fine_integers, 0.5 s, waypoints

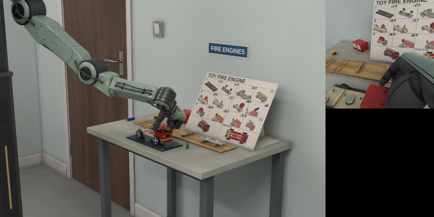R 440 -468 90, 1 62 -78, 100 -2 1, 43, tips 19 13 149, 19 99 150, 8 52 89, -13 48 80. Base. Camera -820 -1955 648, 63 74 -24, 76 -65 0
43979,-46807,9011,-18482,-18229,-6549,4323,1946,1312,14869,1920,9855,15025,829,5234,8924,-1326,4809,7963,0,0,0

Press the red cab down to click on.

40680,-46787,12143,-18568,-18165,-6578,4390,1942,1325,14871,1923,9857,15025,830,5237,8937,-1329,4808,7974,30,0,0
